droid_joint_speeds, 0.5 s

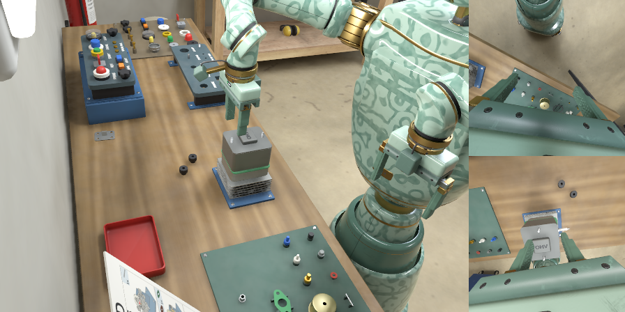R joints 117 46 -103 105 -112 107 35, 474 -222 193, 0 -1 -100, -20 -98 1, 54. L joints 131 39 -110 132 137 -89 112, 340 137 198, 0 -1 -100, 0 100 -1, 110. Torso joints 317. Base. Camera 957 372 740, -48 -59 -65, -80 59 6

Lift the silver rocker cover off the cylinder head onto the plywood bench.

[-0.13, -0.01, 0.04, 0.15, -0.06, -0.09, 0.38, 0.51, 0.00, 0.00, 0.00, 0.00, 0.00, 0.00, 0.00, 0.00, 0.000, 0.000, 0.000, 0.000]
